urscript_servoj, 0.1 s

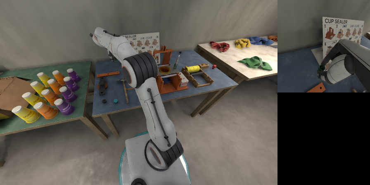R joints -18 31 67 -54 65 70, 826 149 140, 26 17 -95, 64 -76 4, 8, tips 21 46 177, 22 86 178, 10 64 89, -14 60 80, -31 59 72. Torso joints 265. Base. Head -15 50. Camera 17 137 587, 62 -17 -77, -26 -97 0
servoj([-0.3133, 0.5410, 1.1738, -0.9475, 1.1364, 1.2204])
rq_move(240)
set_thumb([0.021, 0.046, 0.177])
set_index([0.022, 0.086, 0.178])
set_middle([0.010, 0.064, 0.089])
set_ring([-0.014, 0.060, 0.080])
set_little([-0.031, 0.059, 0.072])
set_torso([0.265])
set_base([0.000, 0.000, 0.0000])
set_head([-0.2611, 0.8739])

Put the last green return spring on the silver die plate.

servoj([-0.2713, 0.3846, 1.3171, -0.8343, 1.0536, 1.0771])
rq_move(255)
set_thumb([0.022, 0.055, 0.174])
set_index([0.023, 0.078, 0.176])
set_middle([0.010, 0.064, 0.090])
set_ring([-0.015, 0.060, 0.079])
set_little([-0.030, 0.059, 0.073])
set_base([0.000, 0.000, 0.0001])
set_head([-0.2594, 0.8730])
